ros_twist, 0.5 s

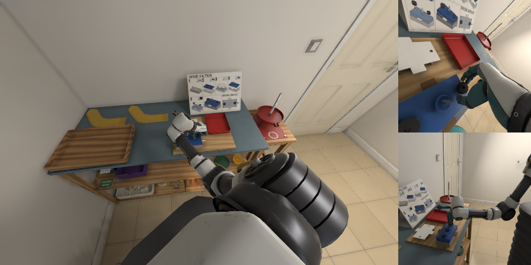R 449 -389 895, 1 0 -100, -5 -100 -1, 38, tips 15 20 124, 24 73 125, 6 73 125, -10 40 66, -22 39 59. Base. Head -41 50. Camera 51 -54 1539, 49 -42 -77, -65 -76 0

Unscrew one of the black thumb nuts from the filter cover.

twist: {linear: {x: 0.003, y: 0.000, z: -0.001}, angular: {x: 0.00, y: 0.01, z: -0.93}}
gripper: {position: 0.038}
thumb: {thumb_x: 0.000, thumb_y: 0.000, thumb_z: 0.000}
index: {index_x: 0.000, index_y: 0.000, index_z: 0.000}
middle: {middle_x: 0.000, middle_y: 0.000, middle_z: 0.000}
ring: {ring_x: 0.000, ring_y: 0.000, ring_z: 0.000}
little: {little_x: 0.000, little_y: 0.000, little_z: 0.000}
cmd_vel: {linear: {x: 0.000, y: 0.000}, angular: {z: 0.000}}
head: {pan: 0.00, tilt: 0.00}
